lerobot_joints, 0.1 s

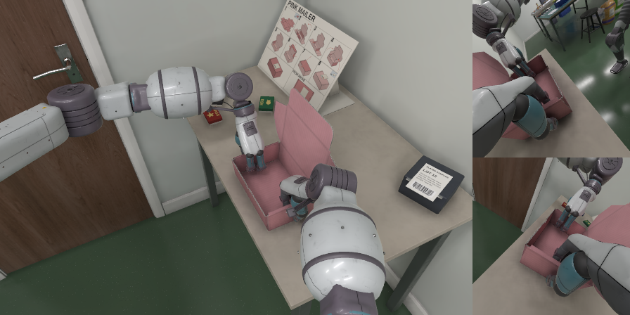R joints 104 32 -83 78 95 -57 -35, 822 -47 28, -2 -7 -100, 27 96 -7, 3, tips 21 49 150, 30 72 153, 6 72 151. L joints 105 32 -80 59 110 -78 -83, 853 185 27, 4 7 -100, 25 96 8, 3, tips 24 -47 151, 30 -70 153, 5 -71 152. Torso joints 393. Base. Camera 390 -424 864, 39 57 -72, 78 -62 -7
{"right_j1.pos": 103.9, "right_j2.pos": 32.5, "right_j3.pos": -82.9, "right_j4.pos": 78.5, "right_j5.pos": 95.0, "right_j6.pos": -57.1, "right_j7.pos": -34.9, "right_grip.pos": 2, "right_thumb_x.pos": 21.5, "right_thumb_y.pos": 48.7, "right_thumb_z.pos": 150.4, "right_index_x.pos": 30.3, "right_index_y.pos": 71.8, "right_index_z.pos": 152.7, "right_middle_x.pos": 5.9, "right_middle_y.pos": 72.3, "right_middle_z.pos": 150.9, "left_j1.pos": 104.5, "left_j2.pos": 32.4, "left_j3.pos": -79.7, "left_j4.pos": 59.3, "left_j5.pos": 109.8, "left_j6.pos": -78.4, "left_j7.pos": -83.4, "left_grip.pos": 3, "left_thumb_x.pos": 23.6, "left_thumb_y.pos": -46.6, "left_thumb_z.pos": 150.8, "left_index_x.pos": 30.5, "left_index_y.pos": -69.6, "left_index_z.pos": 152.7, "left_middle_x.pos": 5.4, "left_middle_y.pos": -70.9, "left_middle_z.pos": 151.6, "t1.pos": 392.6, "forward.pos": 0.0, "left.pos": 0.0, "turn_left.pos": 0.0}

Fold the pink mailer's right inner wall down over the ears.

{"right_j1.pos": 103.9, "right_j2.pos": 30.1, "right_j3.pos": -84.6, "right_j4.pos": 75.2, "right_j5.pos": 93.7, "right_j6.pos": -59.1, "right_j7.pos": -34.7, "right_grip.pos": 0, "right_thumb_x.pos": 25.7, "right_thumb_y.pos": 76.8, "right_thumb_z.pos": 137.5, "right_index_x.pos": 29.2, "right_index_y.pos": 53.5, "right_index_z.pos": 144.7, "right_middle_x.pos": 6.3, "right_middle_y.pos": 65.3, "right_middle_z.pos": 148.9, "left_j1.pos": 104.3, "left_j2.pos": 30.8, "left_j3.pos": -81.5, "left_j4.pos": 58.0, "left_j5.pos": 106.9, "left_j6.pos": -77.6, "left_j7.pos": -82.7, "left_grip.pos": 0, "left_thumb_x.pos": 24.9, "left_thumb_y.pos": -74.7, "left_thumb_z.pos": 138.3, "left_index_x.pos": 29.5, "left_index_y.pos": -52.8, "left_index_z.pos": 144.8, "left_middle_x.pos": 6.0, "left_middle_y.pos": -65.3, "left_middle_z.pos": 149.2, "t1.pos": 391.1, "forward.pos": 0.1, "left.pos": 0.0, "turn_left.pos": 0.0}
